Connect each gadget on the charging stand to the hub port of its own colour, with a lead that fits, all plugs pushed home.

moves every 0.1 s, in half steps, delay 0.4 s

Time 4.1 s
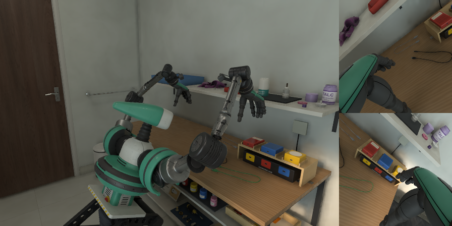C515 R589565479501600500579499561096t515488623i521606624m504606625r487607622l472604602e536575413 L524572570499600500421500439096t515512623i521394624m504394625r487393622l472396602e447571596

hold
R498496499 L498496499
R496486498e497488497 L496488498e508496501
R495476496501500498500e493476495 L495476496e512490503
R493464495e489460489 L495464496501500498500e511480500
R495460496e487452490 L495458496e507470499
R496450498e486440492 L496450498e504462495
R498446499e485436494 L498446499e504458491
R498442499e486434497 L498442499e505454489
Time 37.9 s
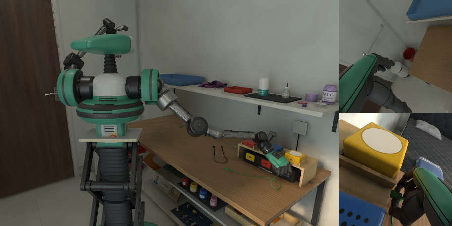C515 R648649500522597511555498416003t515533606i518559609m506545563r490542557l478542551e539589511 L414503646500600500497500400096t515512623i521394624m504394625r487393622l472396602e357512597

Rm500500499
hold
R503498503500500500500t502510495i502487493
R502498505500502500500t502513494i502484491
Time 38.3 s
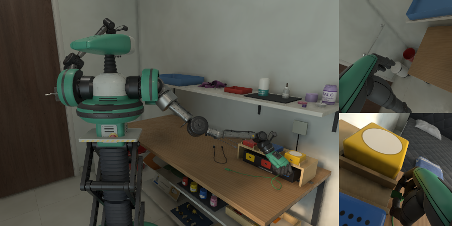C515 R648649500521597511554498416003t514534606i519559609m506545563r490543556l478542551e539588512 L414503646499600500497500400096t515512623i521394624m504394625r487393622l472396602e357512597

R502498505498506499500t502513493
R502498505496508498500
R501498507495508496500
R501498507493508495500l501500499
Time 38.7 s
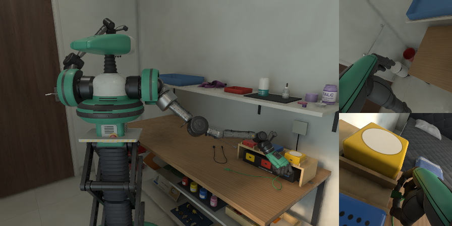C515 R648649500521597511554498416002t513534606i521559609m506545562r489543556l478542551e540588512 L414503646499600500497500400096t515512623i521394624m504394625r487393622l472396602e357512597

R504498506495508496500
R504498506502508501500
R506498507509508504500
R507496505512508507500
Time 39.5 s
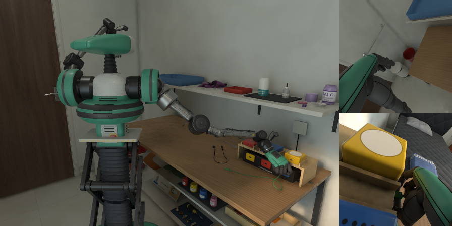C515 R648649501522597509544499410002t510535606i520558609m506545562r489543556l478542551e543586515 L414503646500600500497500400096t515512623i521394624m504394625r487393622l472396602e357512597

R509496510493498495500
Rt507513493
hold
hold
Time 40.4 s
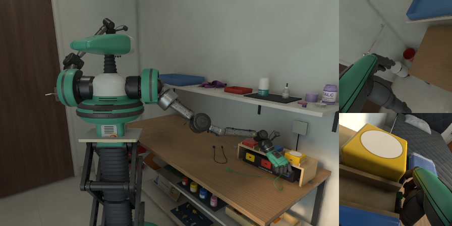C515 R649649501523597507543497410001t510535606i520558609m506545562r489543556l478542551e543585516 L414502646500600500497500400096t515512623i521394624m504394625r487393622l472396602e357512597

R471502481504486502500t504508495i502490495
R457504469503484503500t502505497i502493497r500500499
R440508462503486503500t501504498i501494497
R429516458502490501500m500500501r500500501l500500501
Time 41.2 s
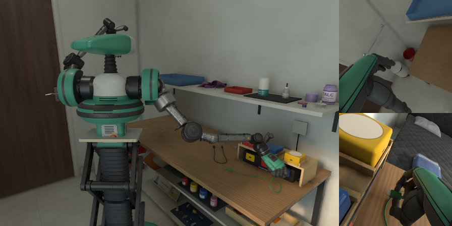C515 R636651494520597513555500417003t515533606i518559609m506545563r490543556l478542551e527596504 L414503646499600500497500400096t515512623i521394624m504394625r487393622l472396602e357512597

R480520490r500499500
R490514494t501503499i501495498
R494510498t500501499i500498499r500501500
Rt500499500i500501500r500501500
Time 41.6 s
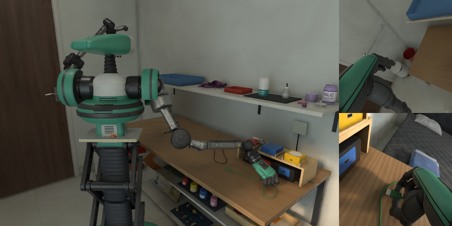C515 R625657487520597514556500417003t515533606i518559609m506545563r490543556l478542551e516601499 L414503646499600500497500400096t515512623i521394624m504394625r487393622l472396602e357512597

R500502500
Rt500498500i500502500
Rt500497500i500503500
Rt500494500i499508500m500500502r500499501l500499501
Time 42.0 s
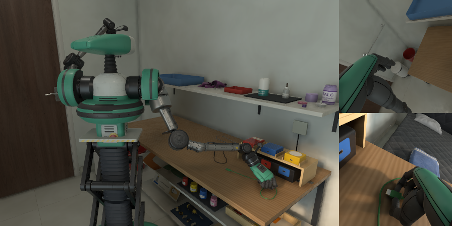C515 R624659487520597514556500417004t515533607i518560609m506545563r490543557l478542551e515601499 L414503646499600500497500400096t515512623i521394624m504394625r487393622l472396602e357512597

R498496499t501491501i498509499m500499505r500500503l501498503
R497488497t502492501i498508499m500499507r500498506l500499502
R489474491500502500500t502497500i499503499m500499507r500499504l501499505
R478462485500504500500t501503500i500499500m500500505
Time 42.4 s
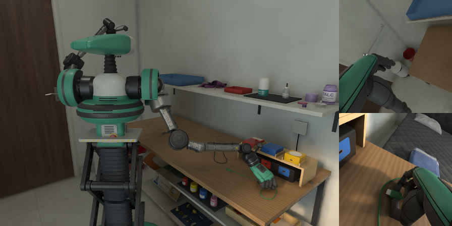C515 R624659486519597514556500417012t515528606i518565608m506545565r490543557l478541552e515601499 L414503646499600500497500400096t515512623i521394624m504394625r487393622l472396602e357512597

R464460477500508500500i500497500m500500503r500500502l501499504
R458466470500508500500m500500502l500500502
R463478474499508502500t501501499r500500502l500500502e470500479
R475488481r500500502
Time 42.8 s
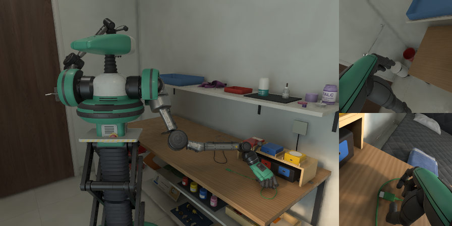C515 R622655485520597513555500417018t517523607i517570608m506543572r490541562l479540557e512601497 L415503646499600500497500400096t515512623i521394624m504394625r487393622l472396602e357512597

R489496491
R495500496500502500500r500499501
hold
hold
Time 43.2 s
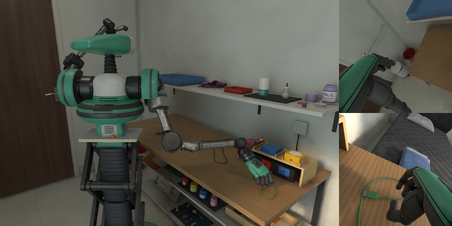C515 R615650480520597512551500414014t517526606i517568608m506543574r490541565l478539559e506602493 L414503646499600500497500400096t515512623i521394624m504394625r487393622l472396602e357512597

hold
R508506506500496500500
R517514511500490500500
R523522518500486500500
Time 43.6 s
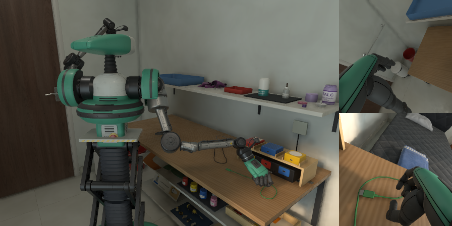C515 R614650479520597512550500413014t517526606i517568608m506543574r490540566l479539560e505602493 L415503646499600500497500400096t515512623i521394624m504394625r487393622l472396602e357512597

R524528521500484500500
R526528521500484500500
R525528519498486499500
R516524513498490499500
R508520508
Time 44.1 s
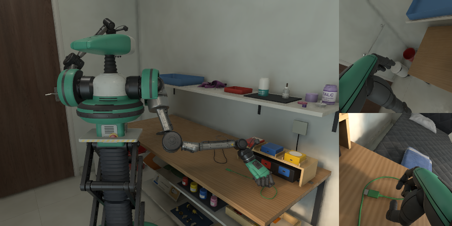C515 R618654483519597513557500418014t517526606i517568608m506543574r490540566l479539560e508601494 L415503646499600500497500400096t515512623i521394624m504394625r487393622l472396602e357512597

hold
R502502501
R500502500t500500501
hold
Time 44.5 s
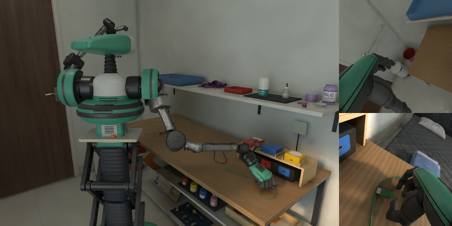C515 R621659485518597514563500422014t517526606i517568608m506543574r490540566l479539560e512601496 L415503646499600500497500400096t515512623i521394624m504394625r487393622l472396602e357512597

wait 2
R498502499
R496502498502500501500t500505500i500495500
Ri501495500
Ri501495500
R500502500i501495500
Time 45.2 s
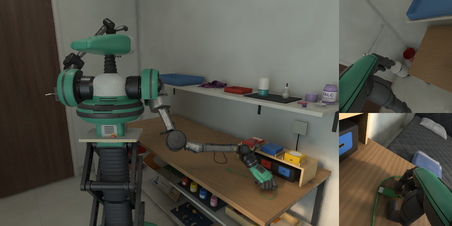C515 R622659486518597514563500422014t517526606i517568608m506543574r490540566l479539560e512601496 L414503646499600500497500400096t515512623i521394624m504394625r487393622l472396602e357512597

Ri500495500
Rt500502500i500495500
Rt500503500i500495500
Rt500504500i501495500
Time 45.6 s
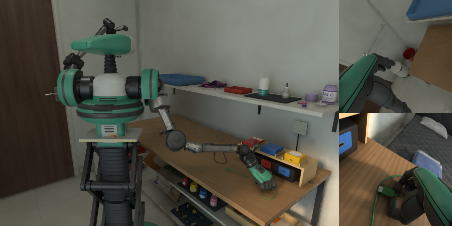C515 R621659485518597515563500422006t518531606i518562608m506543574r490540566l479539560e512601495 L414503646499600500497500400096t515512623i521394624m504394625r487393622l472396602e357512597

Rt500504500i501495500
Rt500499500i500499500
R500504500t500502499i500497499m500500499l500500499
Rt501505498i501495497m500500497r500500497l501500497
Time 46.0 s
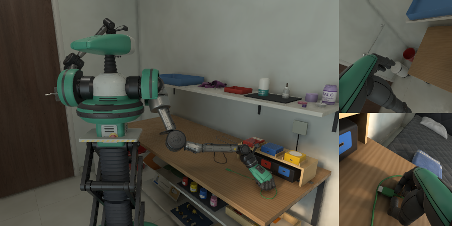C515 R621659485518597515563500422001t518534606i519556608m506543574r490540566l479539560e512601496 L414503646499600500497500400096t515512623i521394624m504394625r487393622l472396602e357512597

R500502500t500505498
Rt500505498m500500497r500500497l501501497
Rm500500497r500500497l501500498
Rt500504499i500497499m500500497l500500498
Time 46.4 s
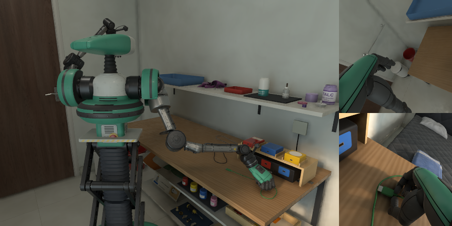C515 R621659485518597515563500422000t518534606i519554608m506543573r490540565l479539558e512601495 L414503646500600500497500400096t515512623i521394624m504394625r487393622l472396602e357512597

Rm500500497r500500497l500500498
Rt500505498i500496498m500500497l500500498
Rt501507497i501493497m500500497r500501497l500501498
R500498500t501508496i502493496m500500497l500501498
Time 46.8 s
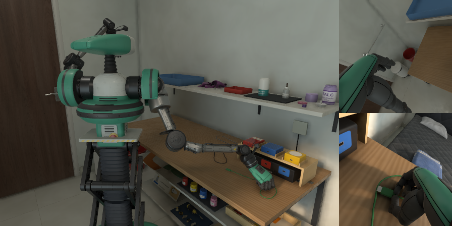C515 R621659485517597515563500422000t518537605i519552607m506543568r490540561l479540555e512601496 L414503646499600500497500400096t515512623i521394624m504394625r487393622l472396602e357512597

R500492500m500501498
R500484500i501492496m500501498r500501499l500501499
R500468500497502501500t501508496i498493496l500501499
R502456501497506501500t501507497i498494497m500501499r499501499
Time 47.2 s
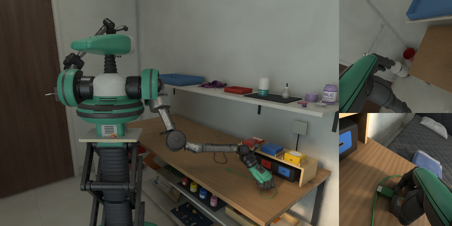C515 R621659485517597515563500422000t518537606i520552607m506543565r490541558l479541552e511601496 L414503646499600500497500400096t515512623i521394624m504394625r487393622l472396602e357512597

R521454513497516503500t501504499i498497499r499501499
R538462524496526505500m500500501r500501500
R543478531496522505500l500500501
R533496525i501496497
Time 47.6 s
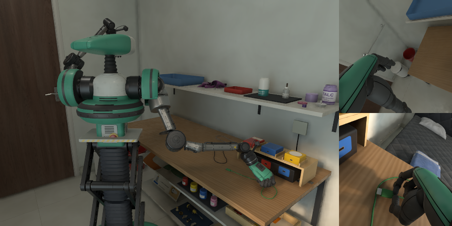C515 R621654485517598513562500421000t517537606i521551607m506545563r490542557l478542551e511601495 L415503646499600500497500400096t515512623i521394624m504394625r487393622l472396602e357512597

R516504513
R506500502
hold
hold
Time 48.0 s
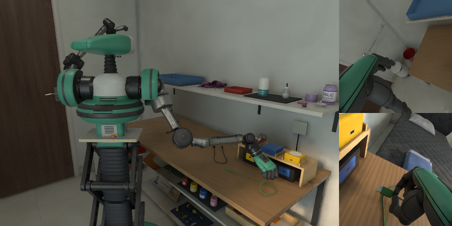C515 R628649490516598509551500414000t517537606i519552608m506545564r490543557l478542552e521599500 L415503646499600500497500400096t515512623i521394624m504394625r487393622l472396602e357512597

hold
R511500505499502502500
R523500507500504506500
R537498511499504508500
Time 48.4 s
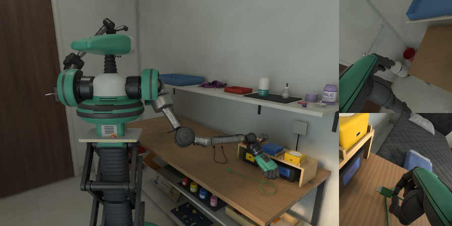C515 R629649491516598509551500414000t517537606i519552608m506545564r490543557l478542552e522598501 L414503646500600500497500400096t515512623i521394624m504394625r487393622l472396602e357512597

R542498513499504508500
R543498516497504507500t501505498i501495498
R537498515498504506500i501495497
R528498511498502504500t501506497i501494497l501500499
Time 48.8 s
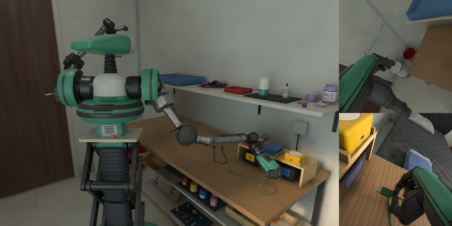C515 R633649492513599509549501413000t517537606i519552608m506545564r490543557l478542552e528596504 L414503646499600500497500400096t515512623i521394624m504394625r487393622l472396602e357512597

R517498507t501507496i501494496m500500499
R507498503r500500499
hold
hold
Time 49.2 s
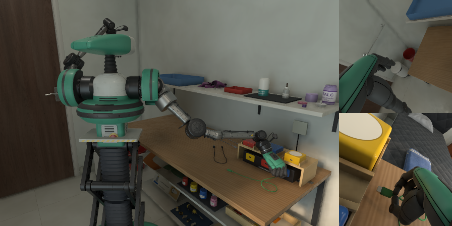C515 R640649495509599508547502412000t517537607i520551608m506545564r490543557l478542552e538589510 L415503646499600500497500400096t515512623i521394624m504394625r487393622l472396602e357512597

hold
Rt501505498i499496498
hold
Rm500500501r499500501l500500501
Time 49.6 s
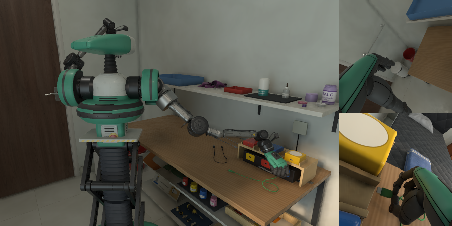C515 R641649495509599507547502412000t517537606i522551608m506545563r490543556l479542551e539588511 L414503646499600500497500400096t515512623i521394624m504394625r487393622l472396602e357512597

hold
R499500502
R503500503497504503500
R505498504492508503500
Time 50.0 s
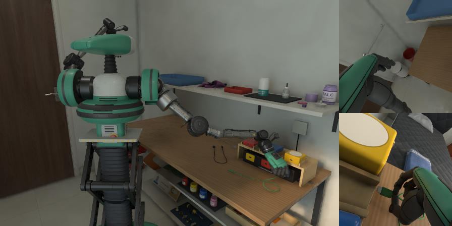C515 R641649495509599507547502412000t517537607i521551608m506545563r490543556l478542551e539588511 L415503646499600500497500400096t515512623i521394624m504394625r487393622l472396602e357512597

R508498506492508503500
R507498505492506503500
R507498505495504502500
R505498504
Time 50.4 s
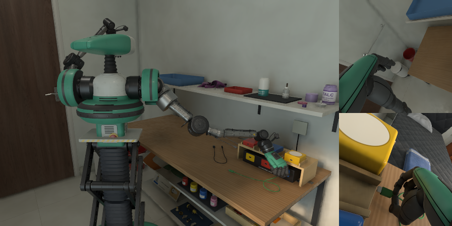C515 R642649496508600504544500410000t517537607i521551608m506545564r489543557l478542552e541586512 L415503646499600500497500400096t515512623i521394624m504394625r487393622l472396602e357512597

R503500503
R503498503
R504498502
R504498502
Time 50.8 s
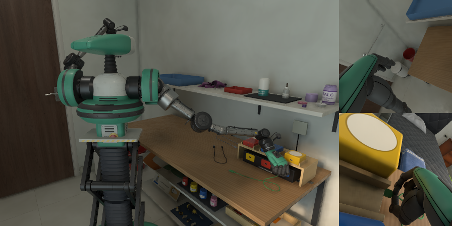C515 R643649496506600501542498409000t517537607i521551608m506545564r489543557l478542552e545583516 L415503646499600500497500400096t515512623i521394624m504394625r487393622l472396602e357512597

R503496503
R505496504i500495497
R505496504t501506497i500494496r500500499
R507496505t501507496i500493496m500500499l500500499
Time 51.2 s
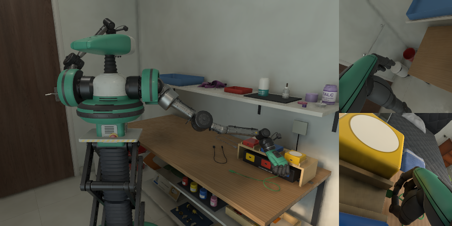C515 R643649497506600501542498409000t517537607i521551608m506545564r489543557l478542552e545583516 L414503646499600500497500400096t515512623i521394624m504394625r487393622l472396602e357512597

Rt502508496i501493495
Rt502509495i501492494r500501499
R507498505t503510495i500491494
hold
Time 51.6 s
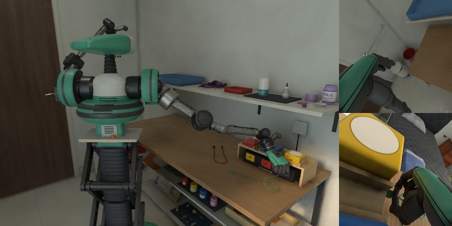C515 R643649497506600501542498409000t516537607i519551608m506545564r490542557l478542552e546582517 L414503646500600500497500400096t515512623i521394624m504394625r487393622l472396602e357512597

hold
Rt503506497i499494496
Rt504504498i500495497m500500502r500499502l501499502
Rt504504498m500499503r500499503
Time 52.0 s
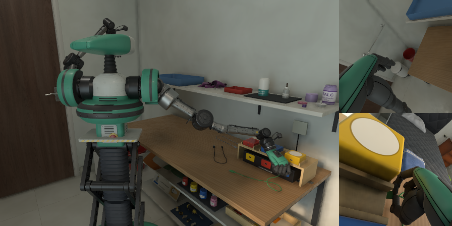C515 R644649497506600501542498409000t515538606i521551608m507545563r490543556l478542551e546581517 L414502646499600500497500400096t515512623i521394624m504394625r487393622l472396602e357512597

R501498503
R499498502m500500502r500499502l501500502
R494498498
R492500492
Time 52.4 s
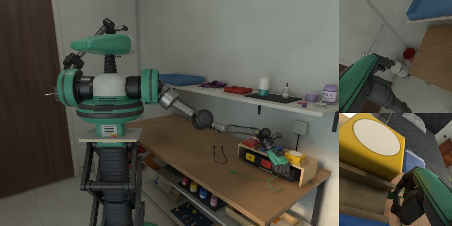C515 R644649497506600501542498409000t514538606i519552608m507544565r490542558l478541552e546581517 L414503646500600500497500400096t515512623i521394624m504394625r487393622l472396602e357512597

R488500488r500500499
R485500485m500500499l500500499
R486498486t502503498i500497498m500499500
R491500490m500500501r500500501l500499500
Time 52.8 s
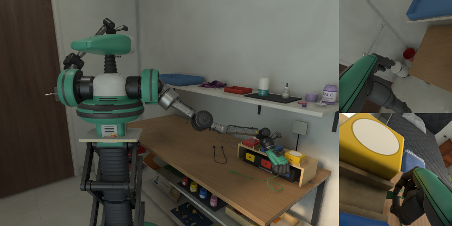C515 R643648497507600501543498410000t516537607i520552608m506544567r490541560l479541554e545583516 L414503646499600500497500400096t515512623i521394624m504394625r487393622l472396602e357512597

R495500496
hold
hold
hold
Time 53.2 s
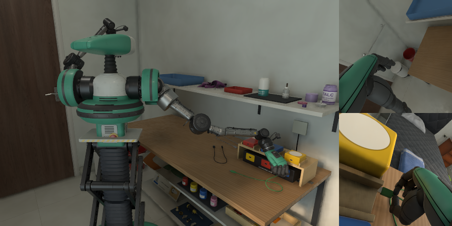C515 R641648494507600501542498409000t517537607i519552608m507544567r490541559l478541554e542586513 L414503646499600500497500400096t515512623i521394624m504394625r487393622l472396602e357512597

hold
R500498500501496498500
R501500503504490495500
R502502505506486492500
R502502505506486492500
